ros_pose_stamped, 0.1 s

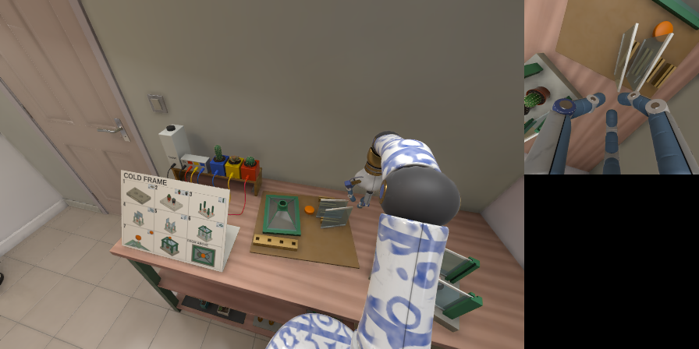R 594 -57 177, 1 0 -100, 100 8 1, 22, tips 0 -19 147, 16 9 147, -16 9 146. Base. Camera 22 172 722, 74 19 -64, 25 -97 0
pose: {position: {x: 0.5945, y: -0.0574, z: 0.1768}, orientation: {x: 0.680, y: 0.733, z: 0.002, w: 0.003}}
gripper: {position: 0.0216}
thumb: {thumb_x: 0.0000, thumb_y: -0.0191, thumb_z: 0.1467}
index: {index_x: 0.0164, index_y: 0.0094, index_z: 0.1467}
middle: {middle_x: -0.0158, middle_y: 0.0093, middle_z: 0.1462}
base: {forward: 0.0000, left: 0.0000, turn_left: 0.000}

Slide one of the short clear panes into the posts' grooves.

pose: {position: {x: 0.6156, y: -0.0129, z: 0.1702}, orientation: {x: 0.648, y: 0.762, z: 0.005, w: -0.001}}
gripper: {position: 0.0217}
thumb: {thumb_x: 0.0000, thumb_y: -0.0190, thumb_z: 0.1467}
index: {index_x: 0.0163, index_y: 0.0096, index_z: 0.1467}
middle: {middle_x: -0.0160, middle_y: 0.0093, middle_z: 0.1462}
base: {forward: 0.0000, left: -0.0001, turn_left: 0.000}
